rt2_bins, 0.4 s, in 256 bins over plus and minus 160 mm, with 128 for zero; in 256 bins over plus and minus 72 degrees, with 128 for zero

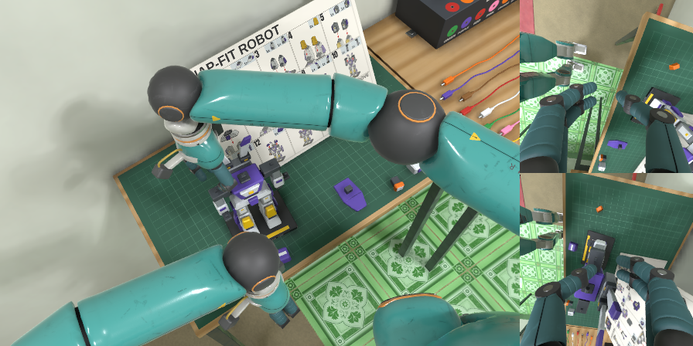R 535 85 219, -2 0 -100, 97 24 -2, 27, tips 0 -22 144, 12 22 147, -12 22 147. L 322 114 132, 1 0 -100, 98 21 1, 27, tips 0 23 146, 12 -21 147, -12 -22 147. Base. Camera 142 137 898, 46 -16 -88, -52 -84 -12

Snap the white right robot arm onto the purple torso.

0 126 127 134 128 128 128 211 128 131 128 128 124 128 128 124 128 128 128 128 128 128 128 204 128 127 128 128 129 128 128 129 128 128 128 128
